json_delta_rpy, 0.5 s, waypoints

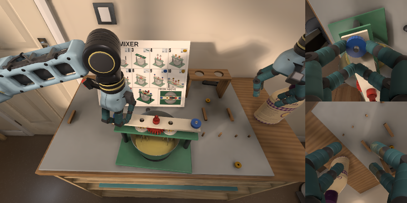R 413 -336 1124, 0 0 -100, 65 76 0, 40, tips 18 -28 131, 19 28 131, -19 28 131, -19 -28 131. L 378 93 1057, 0 0 -100, 92 -39 0, 20, tips 19 18 130, 19 -18 131, -19 -4 125, -19 4 125. Base. Head 0 50. Camera 131 -1 1428, 64 0 -77, 0 -100 0

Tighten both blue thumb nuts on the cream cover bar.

{"right": {"position": {"x": -0.3, "y": -0.1, "z": 0.1}, "thumb": {"thumb_x": 0.0, "thumb_y": 0.3, "thumb_z": 0.2}, "index": {"index_x": 0.0, "index_y": 0.6, "index_z": 0.0}, "middle": {"middle_x": 0.0, "middle_y": 0.0, "middle_z": 0.1}, "ring": {"ring_x": 0.0, "ring_y": -0.1, "ring_z": -0.1}}, "left": {"position": {"x": -0.4, "y": 0.1, "z": 1.7}, "rotation": {"roll": 0.1, "pitch": -0.1, "yaw": -0.2}, "grip": 0.04, "thumb": {"thumb_x": -0.3, "thumb_y": -39.4, "thumb_z": -25.9}, "index": {"index_x": 1.0, "index_y": 52.0, "index_z": -56.0}, "middle": {"middle_x": 0.0, "middle_y": 36.6, "middle_z": -38.0}, "ring": {"ring_x": 0.0, "ring_y": -37.5, "ring_z": -38.1}}, "base": {"forward": -0.1, "left": 0.0, "turn_left": 0.0}}
